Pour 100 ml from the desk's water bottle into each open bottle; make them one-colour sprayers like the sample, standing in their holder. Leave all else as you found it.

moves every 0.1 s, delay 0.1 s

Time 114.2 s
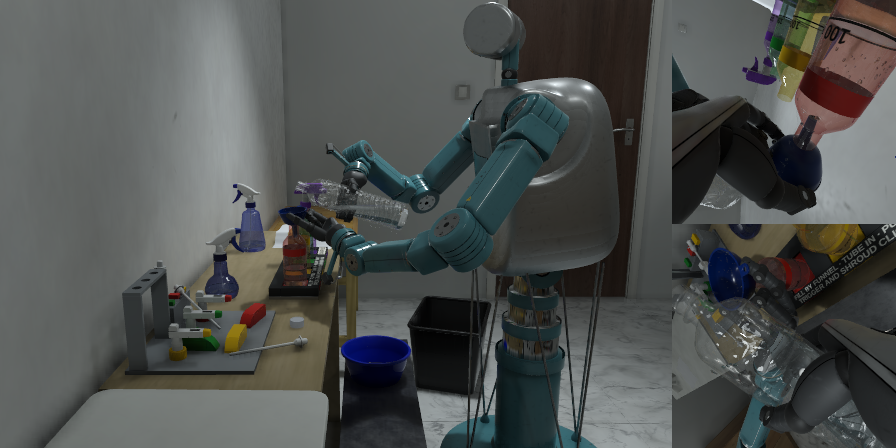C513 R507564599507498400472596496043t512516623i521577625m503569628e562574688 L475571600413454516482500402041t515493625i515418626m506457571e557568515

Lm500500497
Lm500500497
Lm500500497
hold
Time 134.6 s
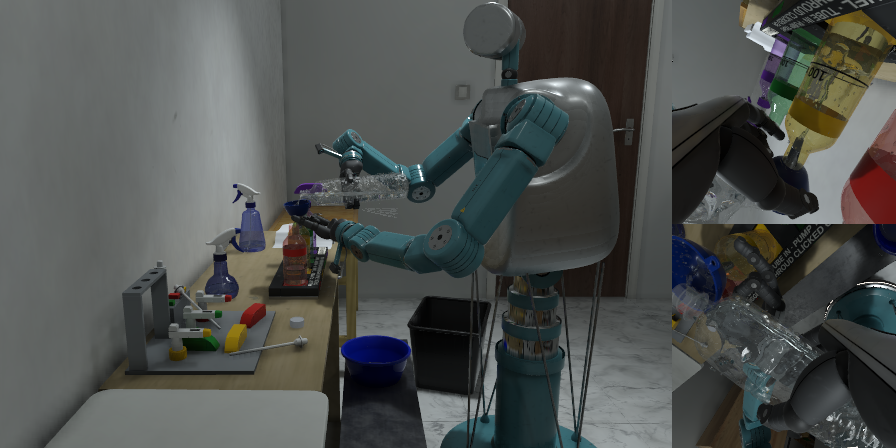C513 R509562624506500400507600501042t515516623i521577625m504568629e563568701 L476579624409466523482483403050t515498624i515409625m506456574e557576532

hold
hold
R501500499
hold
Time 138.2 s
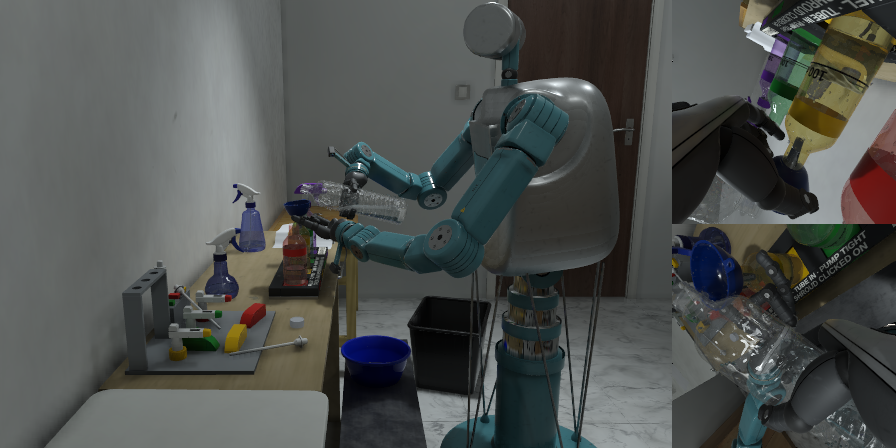C513 R509568624507498400476597496041t514516623i521576625m504568629e572574703 L476579624409466523482483403050t515498624i515409625m506456574e557576532

hold
hold
hold
hold
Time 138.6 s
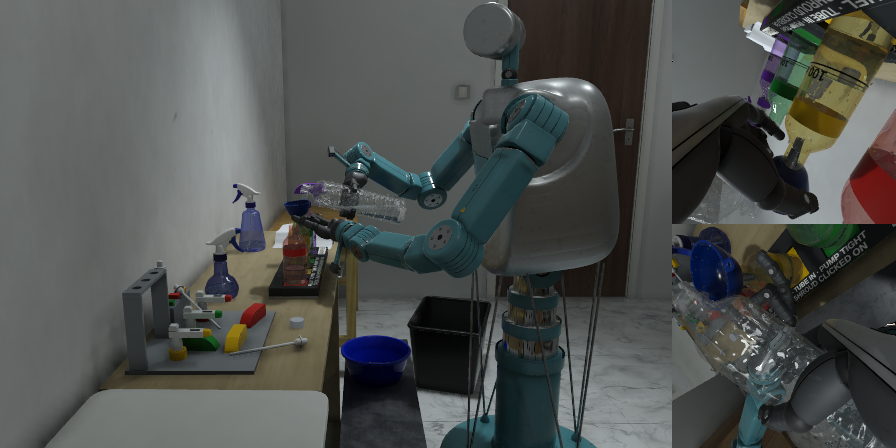C513 R509568624507498400476597496041t514516623i521576625m504568629e572574703 L476579624409466523482483403050t515498624i515409625m506456574e557576532

hold
hold
hold
hold
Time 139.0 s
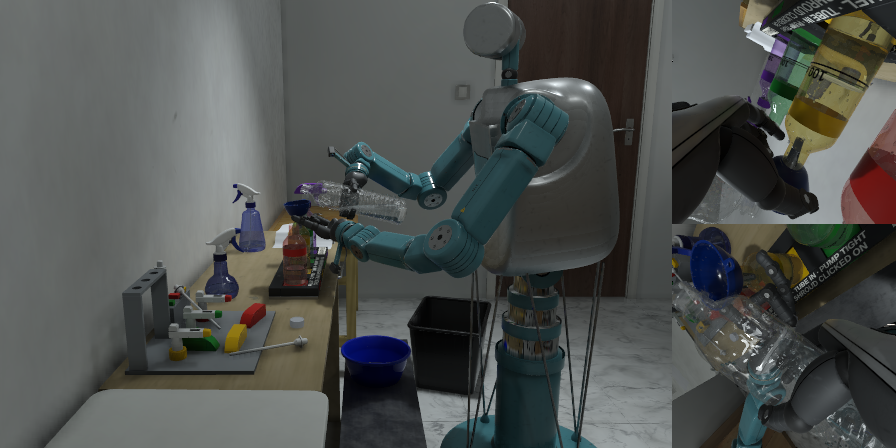C513 R509568624507498400476597496041t514516623i521576625m504568629e572574703 L476579624409466523482483403050t515498624i515409625m506456574e557576532

hold
hold
hold
hold
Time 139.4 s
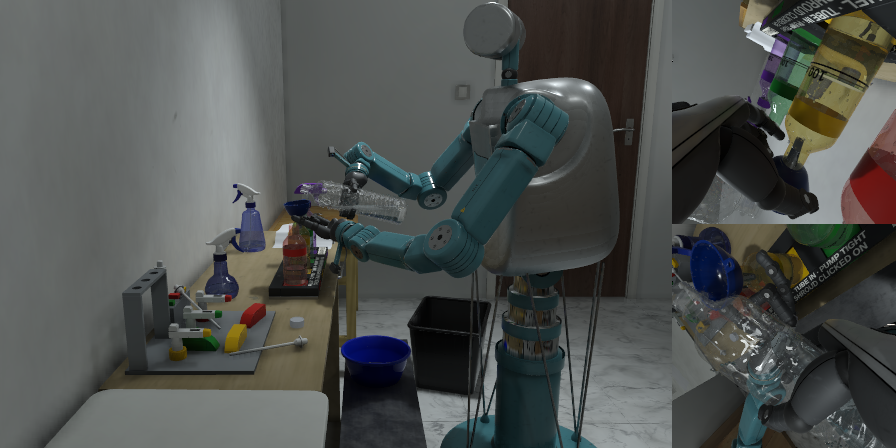C513 R509568624507498400476597496041t514516623i521576625m504568629e572574703 L476579624409466523482483403050t515498624i515409625m506456574e557576532

hold
hold
hold
hold
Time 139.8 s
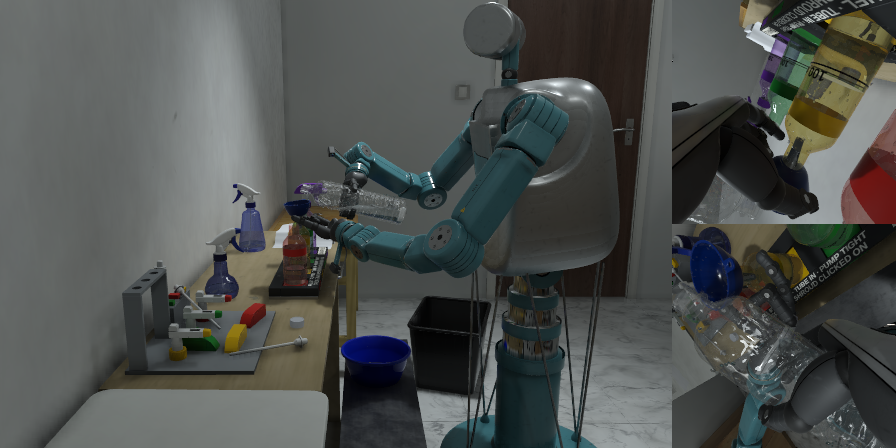C513 R509568624507498400476597496041t514516623i521576625m504568629e572574703 L476579624409466523482483403050t515498624i515409625m506456574e557576532

hold
hold
hold
hold
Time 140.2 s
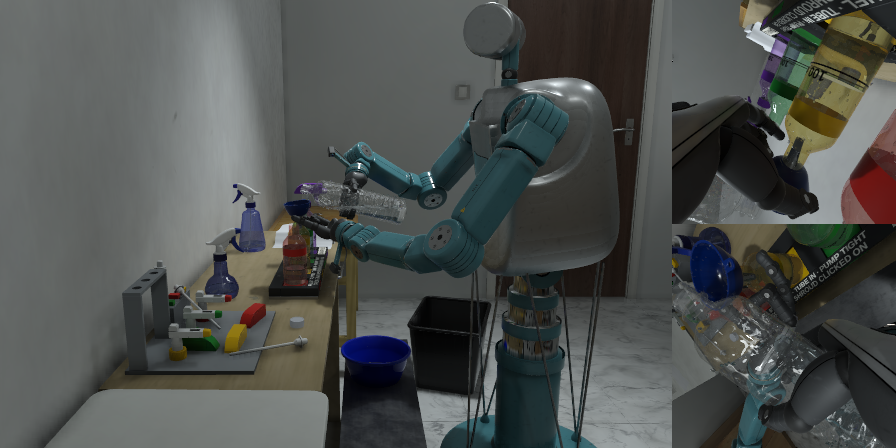C513 R509568624507498400476597496041t514516623i521576625m504568629e572574703 L476579624409466523482483403050t515498624i515409625m506456574e557576532

hold
hold
hold
hold
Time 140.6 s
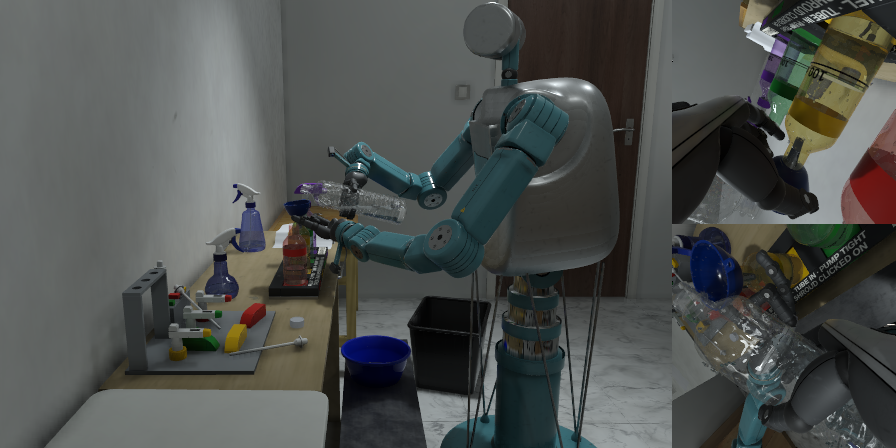C513 R509568624507498400476597496041t514516623i521576625m504568629e572574703 L476579624409466523482483403050t515498624i515409625m506456574e557576532

hold
hold
hold
hold
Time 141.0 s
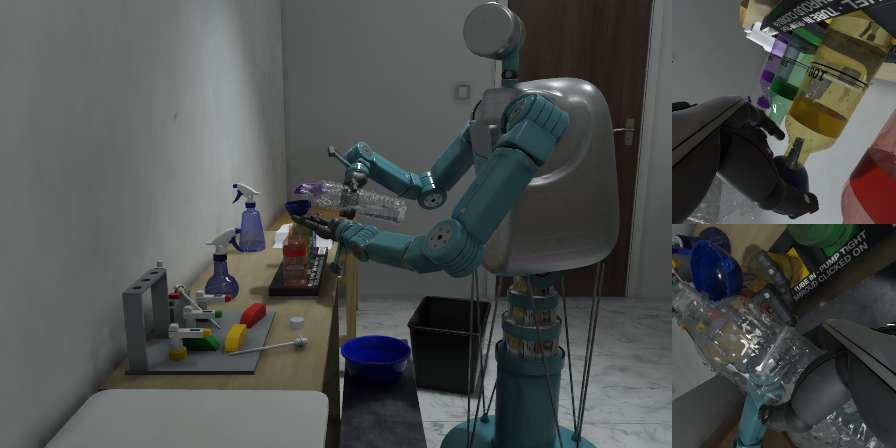C513 R509568624507498400476597496041t514516623i521576625m504568629e572574703 L476579624409466523482483403050t515498624i515409625m506456574e557576532

hold
hold
hold
hold
